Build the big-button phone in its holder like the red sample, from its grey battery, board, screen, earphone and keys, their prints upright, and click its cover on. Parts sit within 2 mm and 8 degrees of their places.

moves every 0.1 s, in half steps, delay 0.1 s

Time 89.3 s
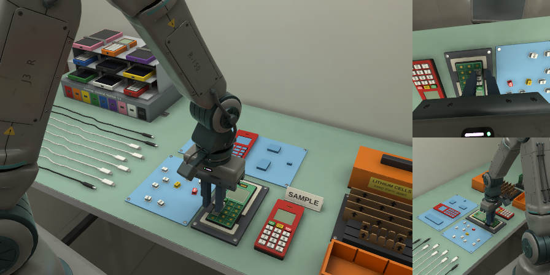C534 R502636391500600500412500548017e461507358

R436496581500502500500
R430500589
R430502589500502500500
R430506587
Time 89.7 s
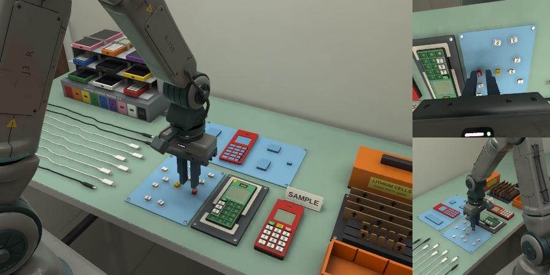C534 R488636409500600500413500549017e456508367

R433512584501502502500
R446520568
R464524547
R483516523
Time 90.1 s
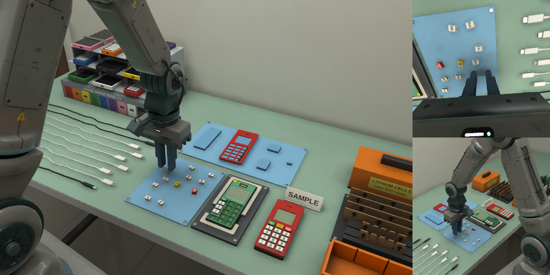C534 R476640424500600500413500550017e453511377

hold
R500500500
hold
hold
R499504498500502500500
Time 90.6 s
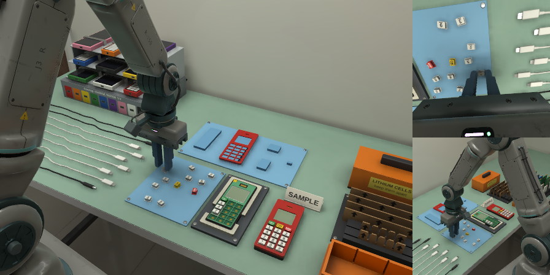C534 R475640425499600500413499550017e454512377

R500508500500504500500
R500510500
R502510499
hold
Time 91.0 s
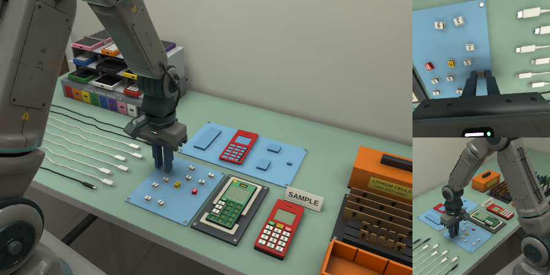C534 R475642425499600500414499551017e454513379

hold
R500500500500500500493
hold
hold
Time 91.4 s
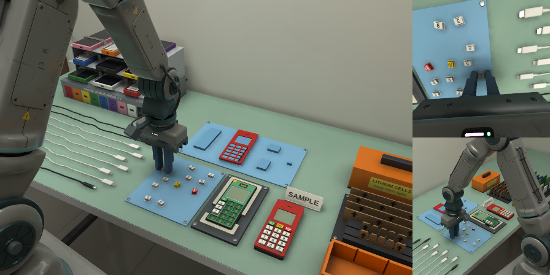C534 R475643425499600500414499551012e454513379

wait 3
R500492500
R503480497
R514464480
R527458458500498500500
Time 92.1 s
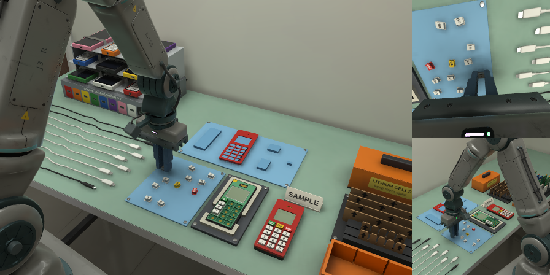C534 R476640424499600500414499551012e453510375

R546472432
R560490412500498500500
R567498403500498500500
R567500403500496500500
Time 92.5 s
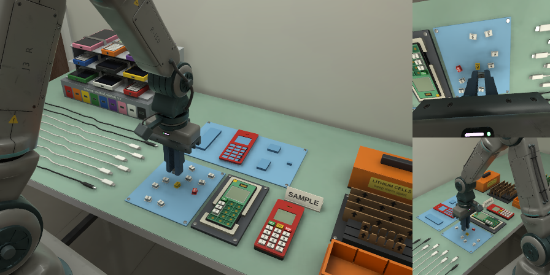C534 R487635409500600500414499550012e455506364

R565500404
R564502407499498498500
R552506426499498498500
R535512449
